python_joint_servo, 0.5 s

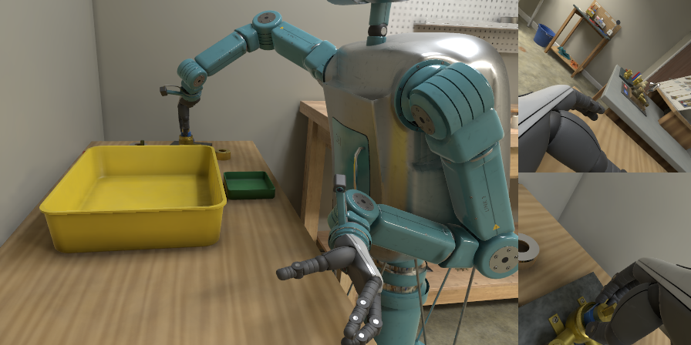R joints -30 122 21 99 74 -75 121, 516 -527 79, 0 0 -100, 8 -100 0, 25, tips 15 27 124, 21 66 125, 4 68 125. L joints -19 -1 -6 144 105 74 -22, 362 400 77, 88 46 -13, 47 -87 17, 96, tips 15 12 123, 21 -106 124, 4 -106 125. Torso joints 168. Base. Camera 522 797 390, -19 -93 -33, -98 18 4
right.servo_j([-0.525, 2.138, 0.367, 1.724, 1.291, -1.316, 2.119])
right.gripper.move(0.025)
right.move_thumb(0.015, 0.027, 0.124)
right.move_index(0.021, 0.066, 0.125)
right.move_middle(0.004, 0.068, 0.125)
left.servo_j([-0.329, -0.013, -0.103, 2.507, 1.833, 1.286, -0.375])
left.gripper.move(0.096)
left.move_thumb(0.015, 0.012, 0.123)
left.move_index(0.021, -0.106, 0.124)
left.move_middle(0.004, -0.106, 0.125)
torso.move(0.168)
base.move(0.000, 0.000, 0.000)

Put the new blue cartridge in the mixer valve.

right.servo_j([-0.514, 2.132, 0.364, 1.729, 1.294, -1.323, 2.112])
right.gripper.move(0.026)
right.move_thumb(0.015, 0.025, 0.124)
right.move_index(0.021, 0.068, 0.125)
right.move_middle(0.004, 0.069, 0.125)
left.servo_j([-0.330, -0.013, -0.103, 2.508, 1.833, 1.286, -0.375])
